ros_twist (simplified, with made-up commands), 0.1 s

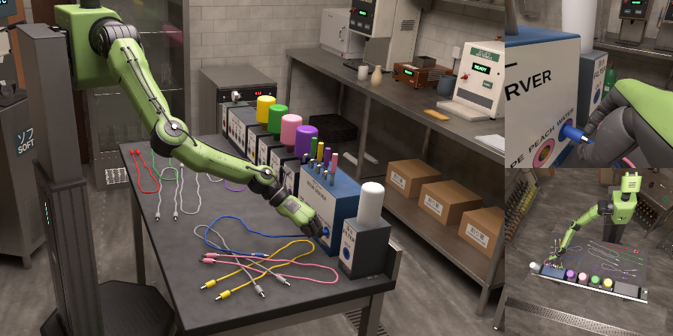R 417 -713 76, 50 -15 -85, -2 -99 17, 5, tips 14 32 124, 16 61 125, 7 44 71, -10 41 63. Base. Camera -443 -1595 845, 52 74 -42, 82 -56 4

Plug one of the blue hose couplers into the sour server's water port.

twist: {linear: {x: -0.036, y: -0.002, z: 0.014}, angular: {x: 0.00, y: 0.00, z: 0.00}}
gripper: {position: 0.020}
thumb: {thumb_x: 0.000, thumb_y: 0.000, thumb_z: 0.000}
index: {index_x: 0.000, index_y: 0.000, index_z: 0.000}
middle: {middle_x: -0.009, middle_y: -0.006, middle_z: 0.009}
ring: {ring_x: 0.000, ring_y: 0.000, ring_z: 0.000}
cmd_vel: {linear: {x: 0.000, y: 0.000}, angular: {z: 0.00}}
